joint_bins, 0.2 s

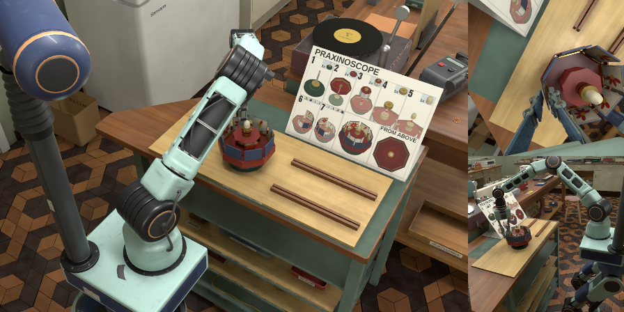R joints 18 48 45 83 -36 64 -101, 591 102 916, 0 0 -100, -71 -71 0, 16. Torso joints 327. Base. Camera -506 -549 1996, 61 38 -70, 53 -85 0

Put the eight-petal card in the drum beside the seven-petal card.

129 121 132 124 133 138 125 103 128 128 128 128
